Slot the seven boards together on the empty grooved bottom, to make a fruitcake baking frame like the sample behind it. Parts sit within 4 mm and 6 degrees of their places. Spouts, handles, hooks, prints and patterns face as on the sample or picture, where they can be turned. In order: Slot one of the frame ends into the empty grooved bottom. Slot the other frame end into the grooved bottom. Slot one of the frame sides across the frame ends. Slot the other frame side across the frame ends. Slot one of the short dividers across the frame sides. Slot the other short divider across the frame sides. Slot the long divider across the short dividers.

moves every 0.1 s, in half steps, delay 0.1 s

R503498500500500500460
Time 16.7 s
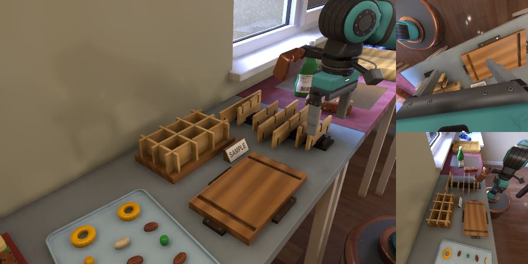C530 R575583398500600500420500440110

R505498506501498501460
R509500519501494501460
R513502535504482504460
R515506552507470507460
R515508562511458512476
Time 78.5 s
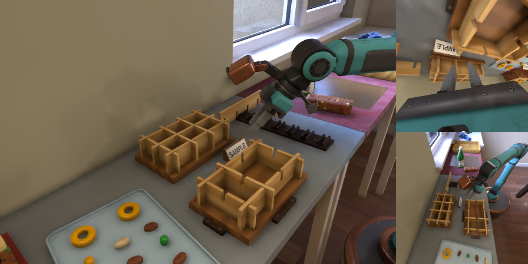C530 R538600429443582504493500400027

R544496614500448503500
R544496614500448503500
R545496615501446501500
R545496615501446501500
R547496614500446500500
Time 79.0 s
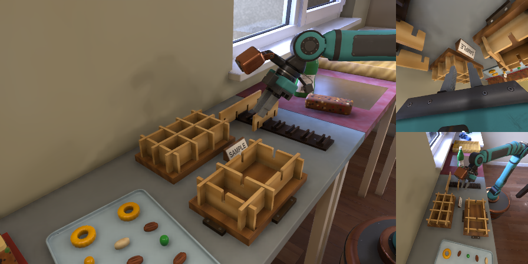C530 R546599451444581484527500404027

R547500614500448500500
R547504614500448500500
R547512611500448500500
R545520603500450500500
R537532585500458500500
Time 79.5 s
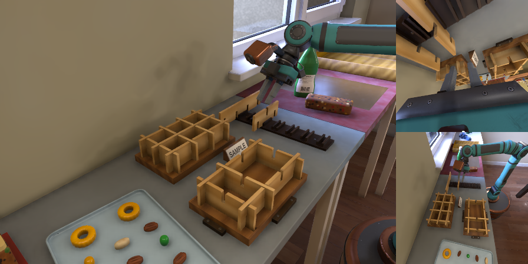C530 R554600472452581466558500418027

R529538565500466500500
R519538539
R512532522
R507520507
hold
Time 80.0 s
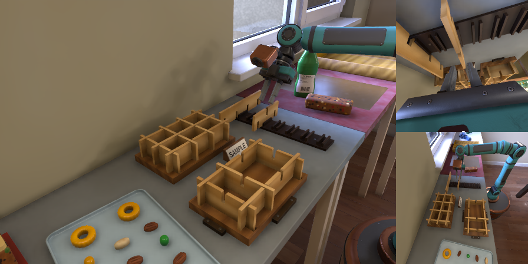C530 R559607485460581457574500432027

hold
hold
hold
R503508500
R503518500500498500500
R503534500
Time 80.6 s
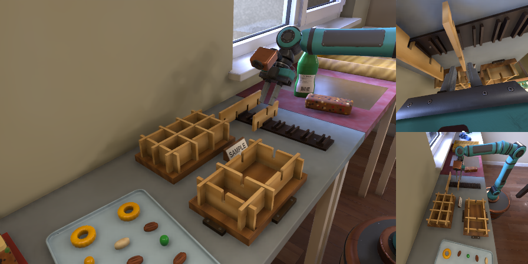C530 R559608485461581457574500433027

R503544500
R503546500
R504542499
R503534497
R501524499
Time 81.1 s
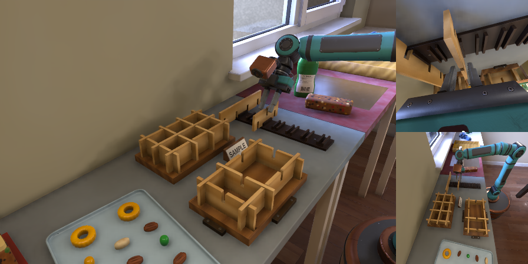C530 R559616485461581456575500433027

hold
hold
R503500500
hold
hold
hold
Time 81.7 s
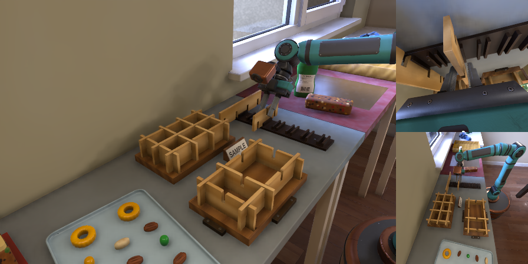C530 R559619485461581456575500433027

R503498500500500500473
hold
hold
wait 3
R503484497
R503468497
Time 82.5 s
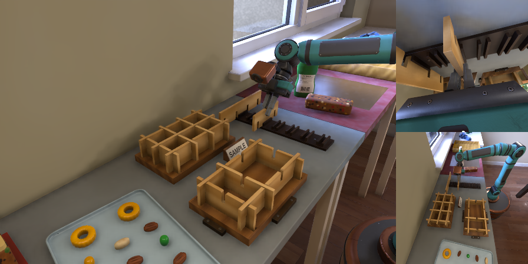C530 R559619485461581456575500433008

R503434497
R502406496501502501500
R498390486501510501500
R493390469500518500500
R487408447500532500500
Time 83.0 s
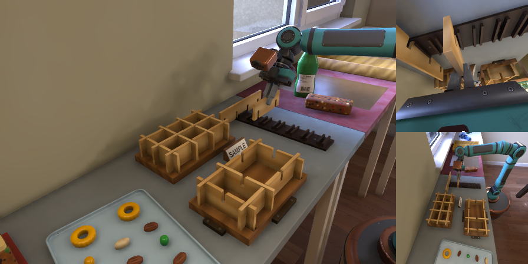C530 R559606484460581458573500432008

R481428428499542501500
R476450414500548503500
R473468405500552503500
R473480402500552503500
R474488400500554503500
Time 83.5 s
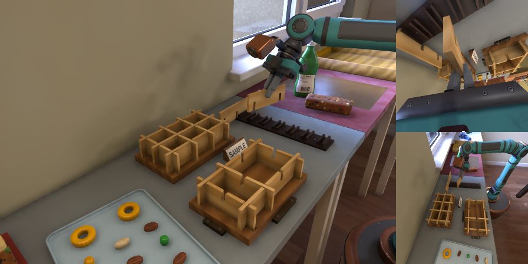C530 R554595470450581470552500414008

R475494401500554503500
R475496401500554503500
R476496400500554503500
R476496400500554500500
R476496400500554500500
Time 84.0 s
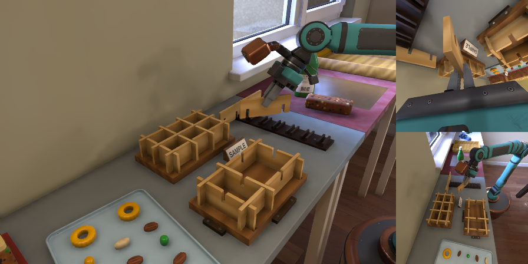C530 R549595452443581489519500402008

R475496401500554500500
R478496401500552503500
R478496401500552503500
R479496400500552503500
R481496401499554501500
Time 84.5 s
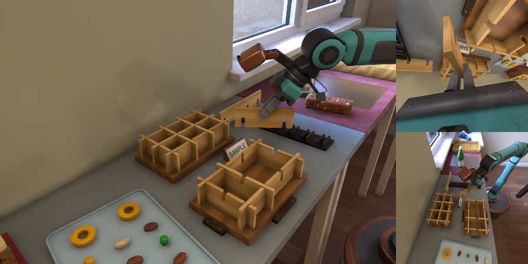C530 R544595433442581510484500401008

R481498401500554500500
R481498401500554500500
R481502401500554500500
R481506401500554500500
R483512410501548501500
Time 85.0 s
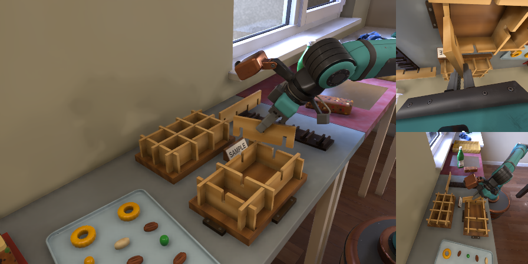C530 R540595415449581529451500413008

R487516423501540501500
R493518444501526501500
R497518464
R499512482
hold
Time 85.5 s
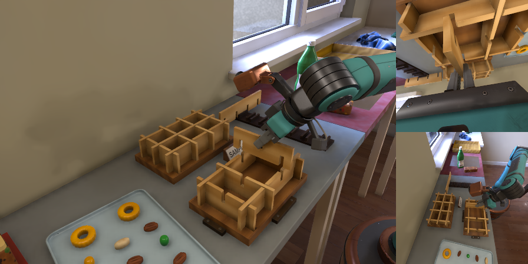C530 R537598403456581539434500425008

hold
hold
R503498500
R503498500500502500500
hold
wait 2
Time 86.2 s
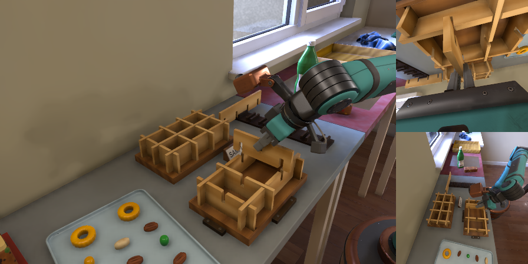C530 R537599402456581540433500426008

hold
hold
R506496500
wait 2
R504498502
R503502500
R503506500
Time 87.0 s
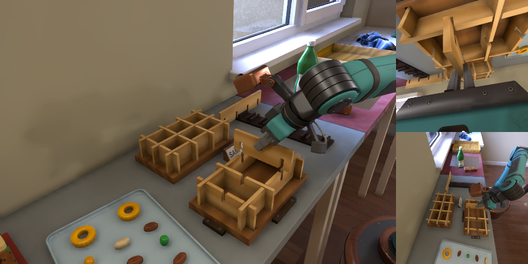C530 R537599402457581540433500426008

R503510500
R503512500
R503512500
R503514500
R503514500
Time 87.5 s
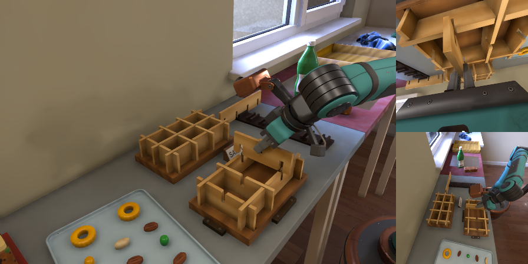C530 R537601402457581540433500426008

R504514499
R504512499
R504512499
R503512500
R503512500
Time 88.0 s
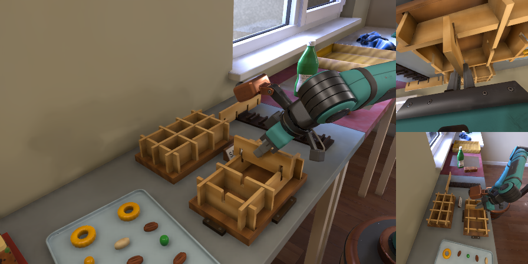C530 R537605402457581540433500426008

R503512500
R503512500
R503514500
R503514500
R503514500
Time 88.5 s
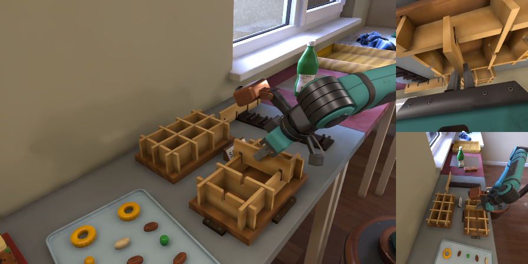C530 R537607402457581540433500426008

R504512499
R504512499
R504512499
R503512500
R503512500
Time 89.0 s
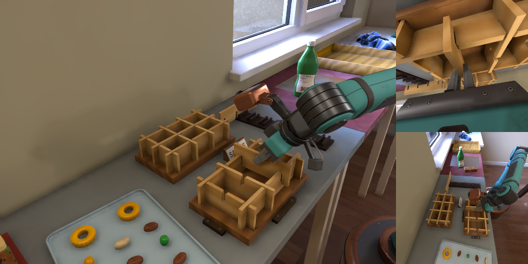C530 R538610402457581540433500426008

R503512500
R503514500
R503514500
R503514500
R503512500
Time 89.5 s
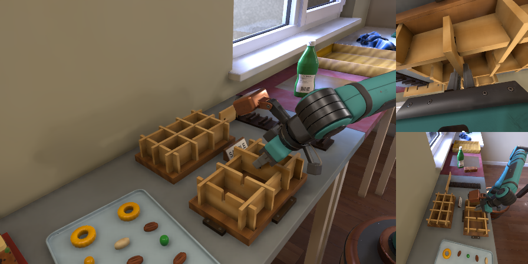C530 R537613402457581540433500426008

R503512500
R503510500
R501508499
hold
R501502499500500500500
